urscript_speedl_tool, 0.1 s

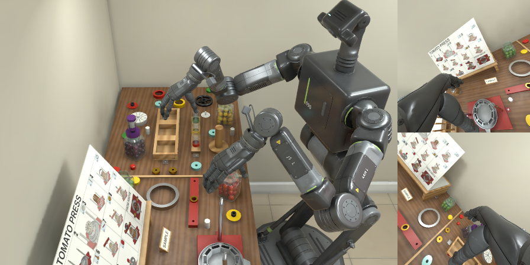R -64 882 1199, 0 100 0, -95 0 -30, 96, tips 15 -12 123, 21 106 124, 4 106 125, -13 107 122, -28 104 102. L 80 847 830, 0 100 0, 95 0 30, 96, tips 15 12 123, 21 -106 124, 4 -106 125, -13 -107 122, -28 -104 102. Base. Camera 1191, 0 63 78, 100 0 0

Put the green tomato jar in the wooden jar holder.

speedl(in_tool([0.011, 0.009, 0.002, 0.01, -0.02, 0.00]), a=5) # right
rq_move(0) # right
set_thumb([0.000, 0.000, 0.000]) # right
set_index([0.000, 0.000, 0.000]) # right
set_middle([0.000, 0.000, 0.000]) # right
set_ring([0.000, 0.000, 0.000]) # right
set_little([0.000, 0.000, 0.000]) # right
speedl(in_tool([-0.011, -0.009, 0.006, -0.01, 0.01, 0.00]), a=5) # left
rq_move(0) # left
set_thumb([0.000, 0.000, 0.000]) # left
set_index([0.000, 0.000, 0.000]) # left
set_middle([0.000, 0.000, 0.000]) # left
set_ring([0.000, 0.000, 0.000]) # left
set_little([0.000, 0.000, 0.000]) # left
set_base([0.121, 0.222, 0.08])
